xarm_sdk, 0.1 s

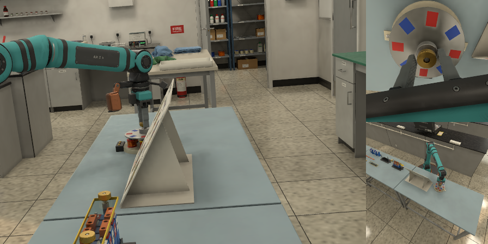R 628 464 94, 0 0 -100, 25 -97 0, 39. Base. Camera 592 -1239 488, 10 97 -23, 99 -12 -8
arm.set_servo_cartesian([627.5, 463.9, 93.5, -179.9, 0.0, 14.7])
arm.set_gripper_position(304)
base.move(0.0, 0.0, 0.0)

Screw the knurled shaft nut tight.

arm.set_servo_cartesian([627.1, 463.6, 93.8, -180.0, 0.0, 19.8])
